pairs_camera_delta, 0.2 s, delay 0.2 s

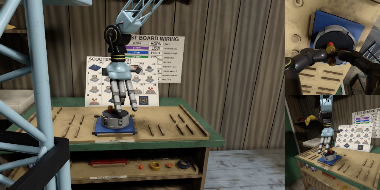R -103 35 896, -2 97 24, 36 23 -90, 20, tips 0 -23 158, 30 125 157, 0 20 160, -30 120 161. Camera 405, 4 -96 -28

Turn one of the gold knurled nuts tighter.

position x=+1 y=+7 z=-25 rotation rx=+4.6 ry=-6.6 rz=+0.4 thumb thumb_x=+0 thumb_y=+0 thumb_z=+0 index index_x=+0 index_y=+0 index_z=+0 middle middle_x=+0 middle_y=+0 middle_z=+0 ring ring_x=+0 ring_y=+4 ring_z=-4
